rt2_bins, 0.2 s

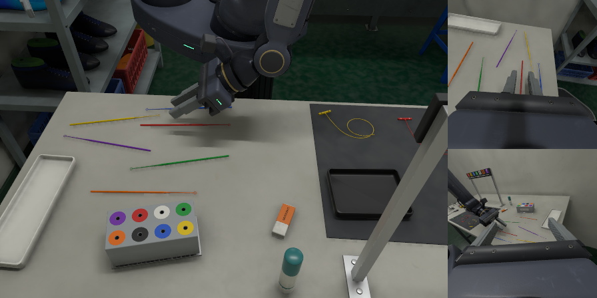R 435 -20 218, 35 92 -18, 93 -37 -8, 110. L 386 234 53, 54 -63 -56, -76 -65 0, 24. Camera 759 691 547, -51 -45 -73, -65 76 -1

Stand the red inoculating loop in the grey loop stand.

0 128 128 128 128 128 128 0 127 127 128 128 128 128 200
